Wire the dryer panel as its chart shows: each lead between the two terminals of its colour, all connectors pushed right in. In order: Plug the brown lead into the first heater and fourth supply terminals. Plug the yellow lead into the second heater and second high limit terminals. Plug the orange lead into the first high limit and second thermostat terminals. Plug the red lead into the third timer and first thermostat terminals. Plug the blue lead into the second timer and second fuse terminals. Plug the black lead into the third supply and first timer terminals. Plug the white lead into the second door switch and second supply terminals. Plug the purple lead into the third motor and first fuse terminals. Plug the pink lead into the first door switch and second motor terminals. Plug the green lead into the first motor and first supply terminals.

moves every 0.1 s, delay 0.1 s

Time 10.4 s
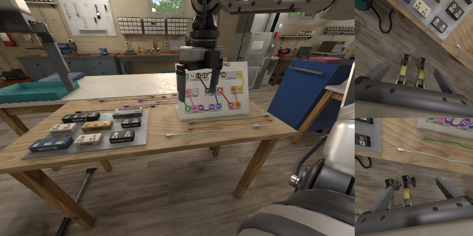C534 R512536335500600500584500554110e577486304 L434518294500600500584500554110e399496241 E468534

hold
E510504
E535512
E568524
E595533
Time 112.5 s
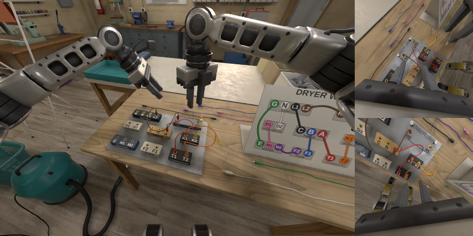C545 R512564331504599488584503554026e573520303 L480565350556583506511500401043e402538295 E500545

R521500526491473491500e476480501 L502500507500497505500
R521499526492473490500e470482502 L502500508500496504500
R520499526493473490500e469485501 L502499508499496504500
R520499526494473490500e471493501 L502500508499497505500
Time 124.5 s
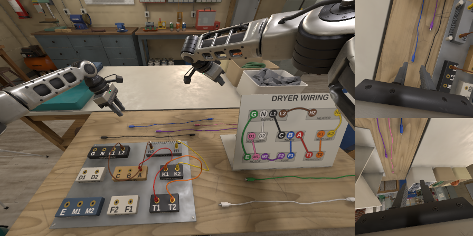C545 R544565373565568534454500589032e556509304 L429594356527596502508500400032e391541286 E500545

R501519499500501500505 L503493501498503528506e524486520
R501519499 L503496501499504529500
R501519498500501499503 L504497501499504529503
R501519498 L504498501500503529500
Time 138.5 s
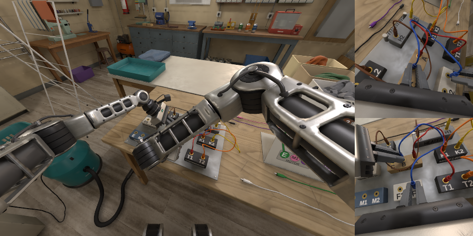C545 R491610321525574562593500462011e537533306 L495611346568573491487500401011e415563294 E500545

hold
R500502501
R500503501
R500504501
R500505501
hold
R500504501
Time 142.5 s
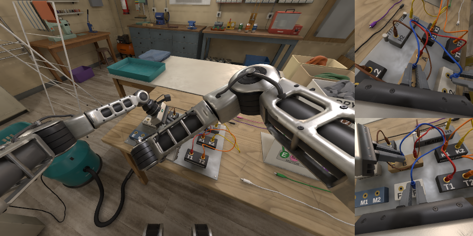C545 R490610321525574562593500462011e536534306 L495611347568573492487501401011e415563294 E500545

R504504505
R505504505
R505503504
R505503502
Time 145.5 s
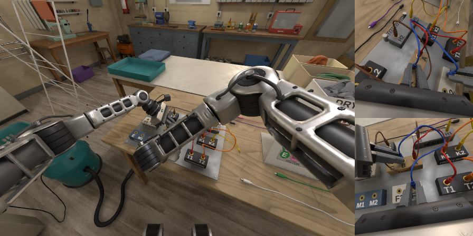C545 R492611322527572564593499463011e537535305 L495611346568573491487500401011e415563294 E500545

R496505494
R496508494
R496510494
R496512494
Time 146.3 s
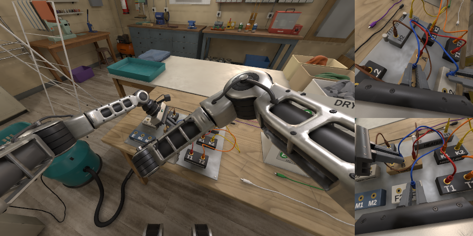C545 R492612321528569567592500462011e534536305 L495611346568573491487500401011e415563294 E500545

hold
R498508497
R499505498
R498505497
R498506496
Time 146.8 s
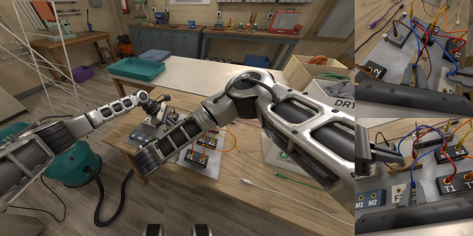C545 R492612321527570566593500462011e535536305 L495611346568573491487500401011e415563294 E500545

R497509496
R498511496
R498513496
R498515497
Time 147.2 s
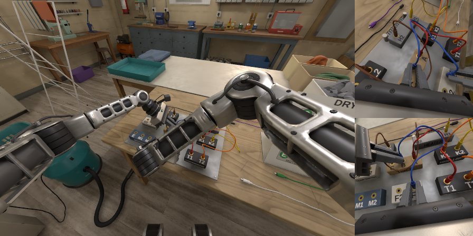C545 R492612321528569567592500462011e535537305 L495611346568573491487501401011e415563294 E500545

hold
hold
R499509499 L500496502
R500504501495499502515e507496502 L500492502500500500515
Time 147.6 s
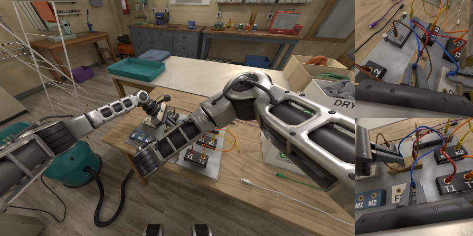C545 R492612322528569567592500462011e534537305 L495611346568573492487501401011e415563294 E500545

R500503501e504496501 L500491502
hold
hold
R500500500
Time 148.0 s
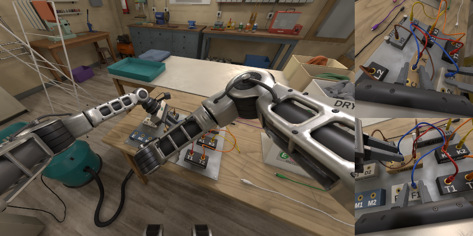C545 R492613321527571565593499462026e536536305 L495609346568573492487501401026e414562294 E500545

hold
hold
hold
hold
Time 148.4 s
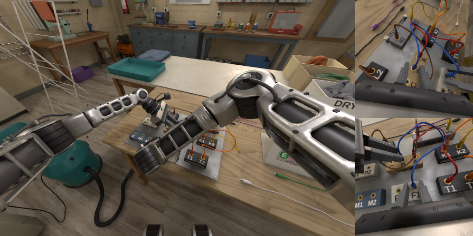C545 R492613321526572564593500463026e536536305 L495610346568573492487501401026e414562294 E500545

hold
R500500499
hold
R499500499
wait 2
R500498499498500501503
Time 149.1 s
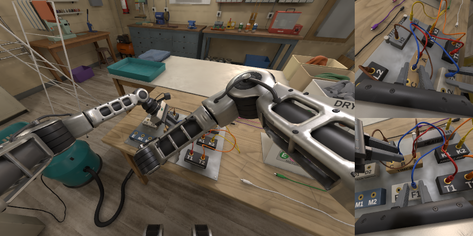C545 R492613321526572564593500463026e536536305 L495610346568573492487501401026e414562294 E500545

R499496498
R499496498498500501497
R499498498498500501500
R500499499
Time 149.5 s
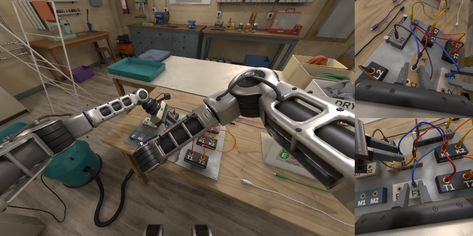C545 R491611320525574562593500463024e537535305 L495610346568573492487501401026e414562294 E500545

hold
hold
R500500500500500500476
hold
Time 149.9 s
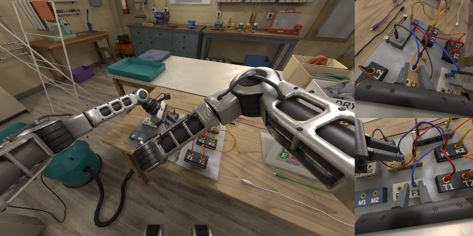C545 R491611320525574562593500463012e537535305 L495610346568573492487501401026e414562294 E500545

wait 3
R500503500
R500506500
R500509500
R500512500
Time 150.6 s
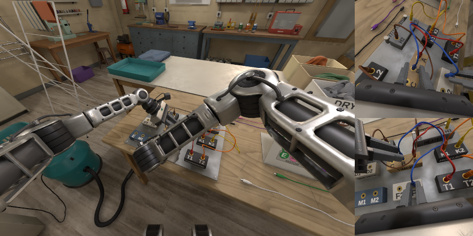C545 R491612320525574563593500462011e537536305 L495610347568573492487501401026e414562294 E500545

hold
R500512500
hold
hold
R500506500
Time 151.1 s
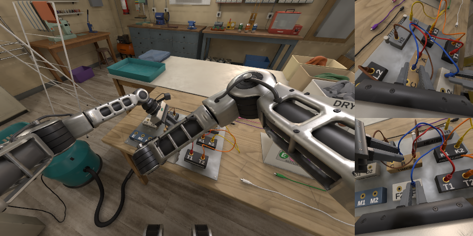C545 R491612320526572564593500462011e536536305 L495610347568573492487501401026e414562294 E500545

R500502500497499501515
R500501500
hold
hold
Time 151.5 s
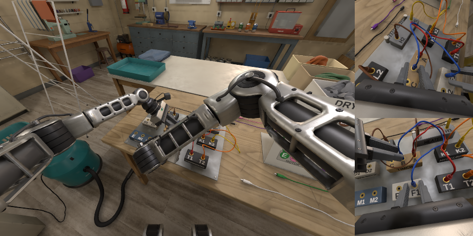C545 R491612320525574562593500463026e537536305 L495610346568573492487501401026e414562294 E500545

R500496499 L499497500
R499480497499500500500e501486501 L496481501499500500500
R498461495498500501500e505474502 L493462502e495493502
R497446493497500502500e511467501 L491448502e488478505
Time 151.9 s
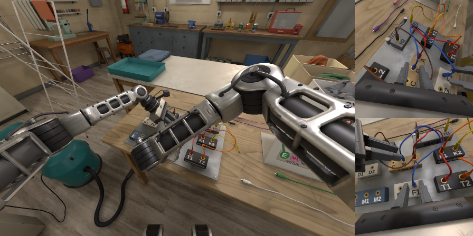C545 R491606319525575562593500463026e538533305 L494604347568573491487500401026e413560294 E500545

R497439493494500502500e515466500 L491443501e486469507
R497438494488500504500e522468499 L492441501
R499440496483500506503 L493444501499500501503
R506450500479495507500 L491454503500500504500
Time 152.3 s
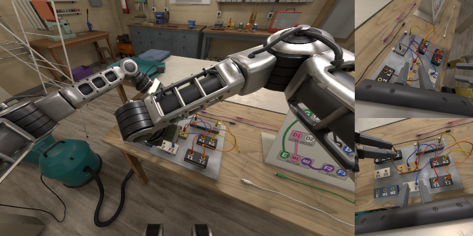C545 R490580316520583551593500463026e545519305 L490579347568573491487500401028e408550296 E500545

R514462505478489508506 L487465505501501507506
R524475510481482506500 L481477508502502512500
R531486512485476504506 L476486510502502516507
R535494514489473502500 L472493511502502518500
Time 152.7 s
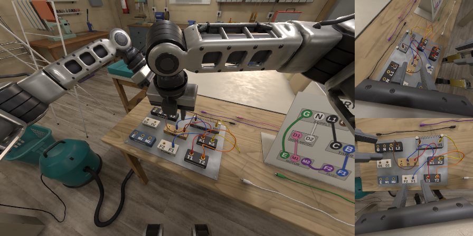C545 R497565319504596527598500483041e564515304 L483566350557582492486500401042e409539298 E500545

R536498515492472500504 L471496512503502519503
R536500516494471499500 L471498512503502520500
R537501516494471499500 L471499512503502520500
R537501516494471499500 L471499512504502519500
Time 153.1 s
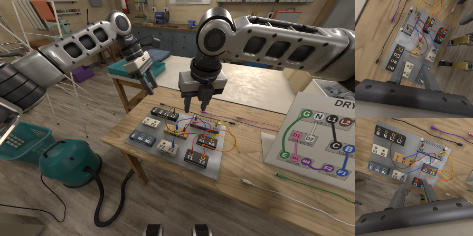C545 R512564325495599515597502524045e583519299 L471564355532595494483499401045e412531301 E500545

R537501516494471498504 L471498512504502519504e508482502
R537501517495470497500 L471498512504502520500
R537500517496470496500 L472498512504502520500
R536500517496471496500e507499495 L472499512504502519500
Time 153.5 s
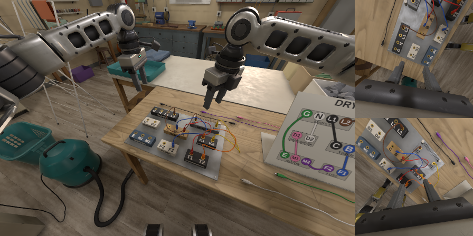C545 R528564332493600504578503562049e593523294 L458563360504600499480500402049e416523302 E500545

R536500517496471495500e505497496 L471499512504501519500
R536500518497471495500 L472499512504502519500
R534500517497471495504 L474498511504502519504
R529501514498475496500 L478499509504502516500
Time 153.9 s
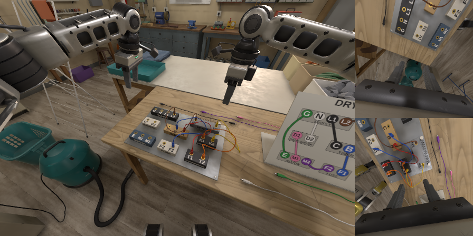C545 R544564340499600497546503589049e595522292 L446562365476597505478499402049e420520303 E500545

R522501511499481496497 L482499508504501512500
R512500506500490497500 L490499504502500507497
hold
L500500500
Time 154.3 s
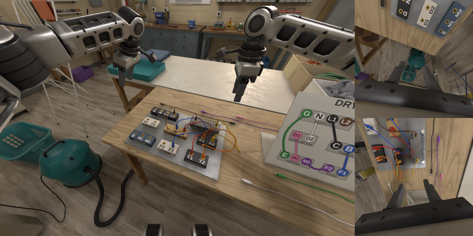C545 R551564343504600496524503597050e596523292 L440562367462592508477499403050e421518303 E500545

R500500500500500500500
hold
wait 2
B504500497
B516500487
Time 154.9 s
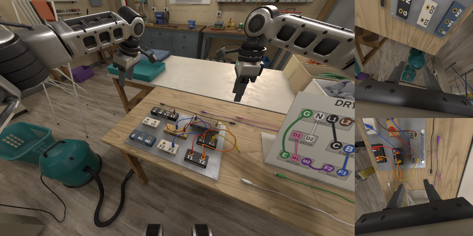C545 R551564343504600496524503597050e595522292 L440562367462592508477499403050e421518303 E500545

B532499474
R502502503 L502502503 B546498463
L502502503 B552498458
R501501500 L501501501500501500500 B551498458
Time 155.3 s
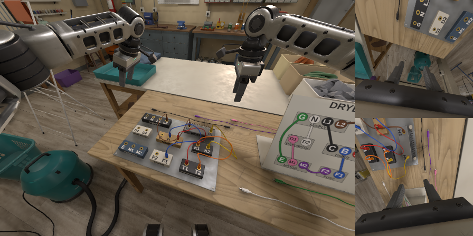C545 R552564343504600496524503597050e594522291 L441562367462592508477499403050e420518299 E500545

B543499465
B529499476
B512500489
R499498498 L498498497
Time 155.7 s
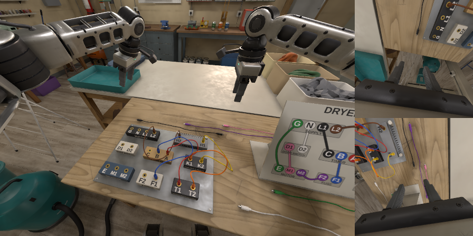C545 R552565343504600495524504597050e595522291 L440563367462592508476499403050e421518301 E500545

hold
hold
hold
hold
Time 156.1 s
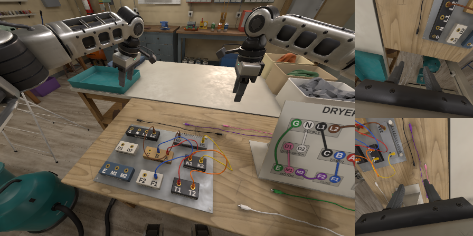C545 R552564343504600496524503597050e596522292 L440562367462592509476500403050e421519303 E500545

hold
R499506499500500492500 L501507500501500504500
R498513499499500484500e484494510 L502514501502500508500
R497520499497500478500e473487515 L502522501503500512500
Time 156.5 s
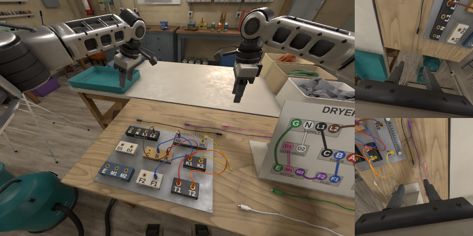C545 R551566343512599495524502597050e594522293 L440564367459590510476500403050e421519303 E500545

R498525500495500475500e464487518 L502527500504500514500
R499530500493500474500e456493520 L502533500504500515500
R499534500493500474500e451498519 L501536500504500515500
R499539500494500476500e452509516 L501541500503500513500
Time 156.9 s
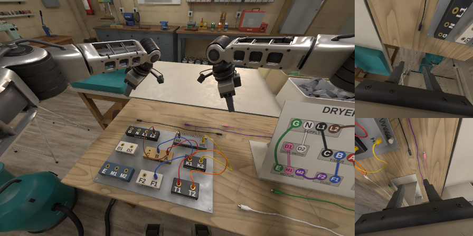C545 R551577343546588487525501597050e580518300 L441576367441579514477500403050e426524305 E500545

R499542501496500480500e457522513 L501545500503500511500
R499540501497500485500e465528509 L501542500502500508500
R499534500498500490500 L501535500501500506500
R500526500498500494500 L500526500501500504500
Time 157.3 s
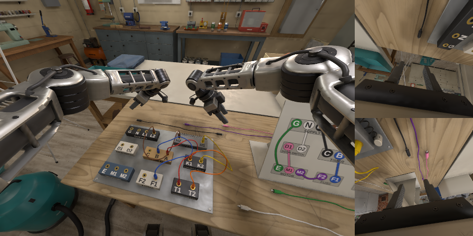C545 R550594343568571482525500597050e561526306 L441594367430569517477500403050e434535306 E500545

R500519500499500496500 L500520499501501502500
R500510500 L500511500
L500503500500500500500
hold
